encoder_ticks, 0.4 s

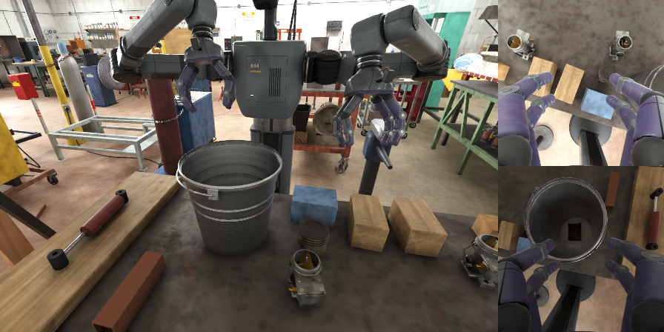R joints 91 61 -60 125 -89 96 -36, 482 -108 380, 39 16 -91, 19 -98 -9, 88, tips 22 -53 176, 22 54 176, -22 54 176, -22 -54 176. L joints 74 93 -53 128 -96 89 -38, 498 334 310, 41 10 -91, 28 -96 2, 96, tips 22 58 176, 22 -58 176, -22 -58 176, -22 58 176. Torso joints 747. Camera 1146 169 558, -85 -21 -48, -23 97 -1
3080,2738,1363,3469,1036,3140,1636,88,22,-53,176,22,54,176,-22,54,176,-22,-54,176,2886,3101,1441,3509,961,3064,1616,96,22,58,176,22,-58,176,-22,-58,176,-22,58,176,747

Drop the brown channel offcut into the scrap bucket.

done
